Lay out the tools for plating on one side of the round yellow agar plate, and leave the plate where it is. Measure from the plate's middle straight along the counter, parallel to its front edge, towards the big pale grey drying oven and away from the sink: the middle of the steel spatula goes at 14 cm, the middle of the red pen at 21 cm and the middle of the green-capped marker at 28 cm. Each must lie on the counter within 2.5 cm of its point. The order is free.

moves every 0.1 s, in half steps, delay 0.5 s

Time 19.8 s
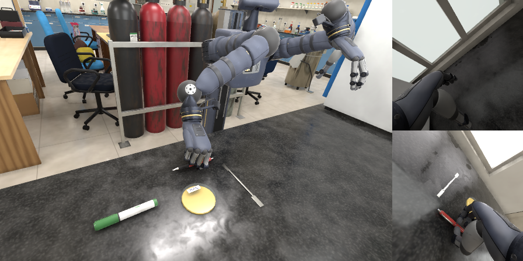C531 R507599363482598489551500414000t518535606i519555608m506544566r490542559l479540553e558517427 L623539416500600500448500585096t515512623i521394624m504394625r487393622l472396602e664510495

hold
hold
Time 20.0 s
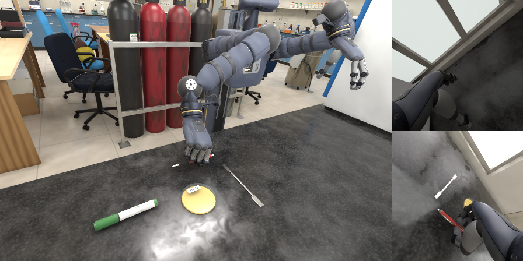C531 R507594364482598489551500414000t518535606i519555608m506544566r490542559l479540553e559514429 L623539416500600500448500585096t515512623i521394624m504394625r487393622l472396602e664510495

R508498499500492500500
R516494499500482500500
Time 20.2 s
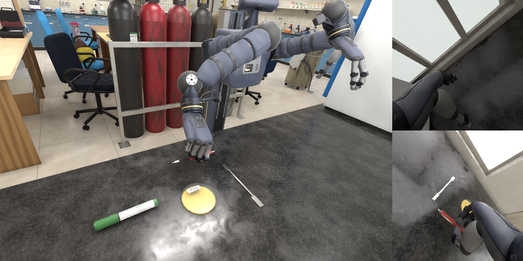C531 R507592364482598489551500414000t518535606i519555608m506544566r490542559l479540553e559513429 L623539416500600500448500585096t515512623i521394624m504394625r487393622l472396602e664510495

R531490499500468500500
R545486499500456500500
R557488497500448498500
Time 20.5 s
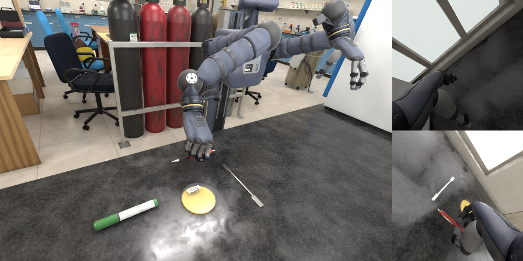C531 R507592364482598489551500414000t518535606i519555608m506544566r490542559l479540553e559512429 L623539416500600500448500585096t515512623i521394624m504394625r487393622l472396602e664510495

R563492496500444498500
R568496495502442500500
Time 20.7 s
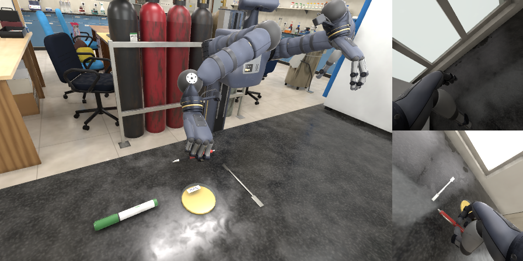C531 R508592363482598488555500416000t518535606i519555608m506544566r490542559l479540553e558512429 L623539416500600500448500585096t515512623i521394624m504394625r487393622l472396602e664510495

R568498495502442500500m500500501
R567500497500444500500
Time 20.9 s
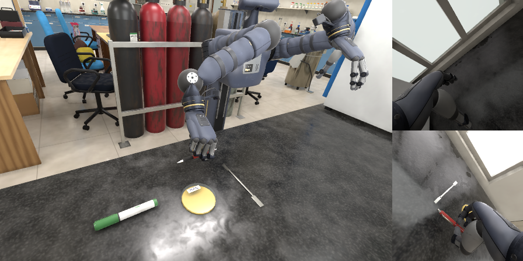C531 R512590363484598486565500424000t518535606i519555608m506544566r490542559l479540553e558511429 L623539416500600500448500585096t515512623i521394624m504394625r487393622l472396602e664510495

R567500497500444498500i501496498
R567500497500442498500t500503499m500500499
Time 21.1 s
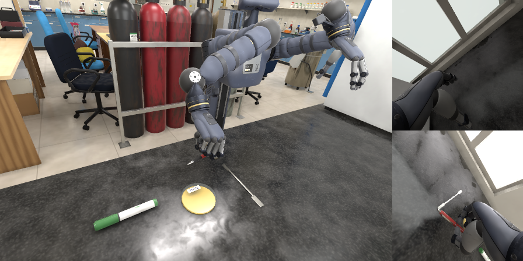C531 R517589363486598484576500435000t518535606i519555608m506544566r490542559l479540553e558511429 L623539416500600500448500585096t515512623i521394624m504394625r487393622l472396602e664510495

R565500496500442500500
R566500494500444500500r500500499l500501499
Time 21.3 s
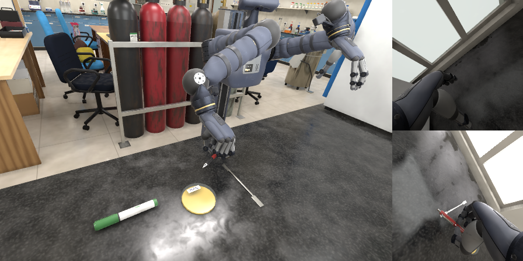C531 R524589362490598482588500452000t518535606i519555608m506544566r490542559l479540553e558512429 L623539416500600500448500585096t515512623i521394624m504394625r487393622l472396602e664510495

R566502494500446500500t500504498i501495497m500500498r499501498
R555510497500448498500t500505498l500501498
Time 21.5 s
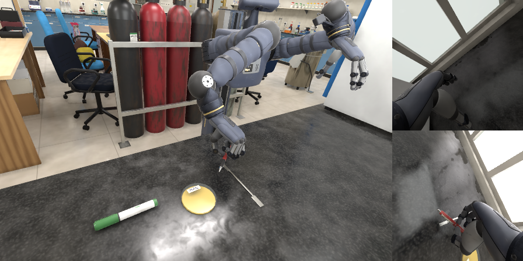C531 R532589362493598480596501472000t518535606i519555608m506544567r490542559l479540553e558513429 L623539416500600500448500585096t515512623i521394624m504394625r487393622l472396602e664510495

R543520499500454498500i501494497m500501498r500501498
R527532498500468500500i501494496
